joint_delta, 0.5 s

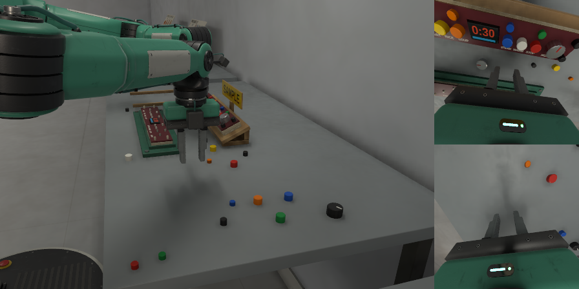R joints 80 63 -90 113 -97 84 -39, 521 -326 865, 0 1 -100, 100 0 0, 31. L joints 76 14 -82 85 76 -94 70, 603 -14 871, -1 0 -100, 0 -100 0, 31. Torso joints 592. Base. Camera 374 -1029 1179, 26 89 -37, 96 -28 0

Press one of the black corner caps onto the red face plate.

R488593516408520486315500 L485387482385474530501500 B500500500
